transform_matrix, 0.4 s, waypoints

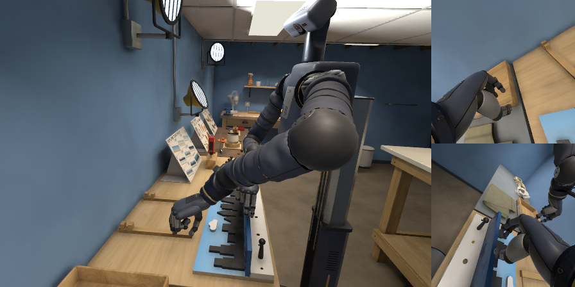R 236 136 158, 2 15 -99, 17 97 15, 36, tips 15 22 125, 24 72 125, 6 72 126, -10 40 66, -21 39 60. L 443 317 183, 11 2 -99, -98 -18 -11, 19, tips 15 -23 124, 16 -70 125, 6 -43 74, -10 -40 66, -22 -39 60. Base. Camera 310 877 614, 8 -96 -27, -100 -9 4
right matrix: -0.985 0.172 0.021 0.236 0.173 0.974 0.146 0.136 0.005 0.148 -0.989 0.158; gripper: 0.036; thumb: 0.015 0.022 0.125; index: 0.024 0.072 0.125; middle: 0.006 0.072 0.126; ring: -0.010 0.040 0.066; little: -0.021 0.039 0.060
left matrix: 0.178 -0.978 0.112 0.443 -0.984 -0.178 0.017 0.317 0.003 -0.113 -0.994 0.183; gripper: 0.019; thumb: 0.015 -0.023 0.124; index: 0.016 -0.070 0.125; middle: 0.006 -0.043 0.074; ring: -0.010 -0.040 0.066; little: -0.022 -0.039 0.060
base: 0.000 0.000 0.000

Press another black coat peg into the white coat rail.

right matrix: -0.846 0.511 0.153 0.293 0.533 0.810 0.245 0.003 0.001 0.289 -0.957 0.166; index: 0.024 0.073 0.125; little: -0.021 0.039 0.059
left matrix: 0.179 -0.978 0.112 0.443 -0.984 -0.178 0.018 0.318 0.002 -0.113 -0.994 0.183; thumb: 0.015 -0.022 0.124; index: 0.015 -0.070 0.125; ring: -0.010 -0.040 0.065; little: -0.021 -0.039 0.060
